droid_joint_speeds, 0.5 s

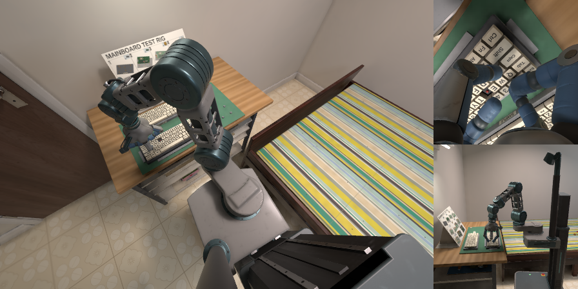R joints -13 -35 4 124 5 48 36, 449 264 64, 8 1 -100, 98 16 9, 20, tips 0 -20 158, 21 0 125, 0 19 158, -21 0 125. Torso joints 501. Base. Head -26 60. Camera 0 134 656, 45 -22 -87, -43 -90 0

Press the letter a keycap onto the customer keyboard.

[0.00, -0.01, 0.02, 0.04, 0.03, -0.09, -0.01, 0.87, 0.000, 0.000, 0.000, 0.000, 0.000, 0.000, 0.000, 0.000, 0.000, 0.000, 0.000, 0.000, 0.000, 0.000, 0.000, 0.000, 0.00, 0.00]
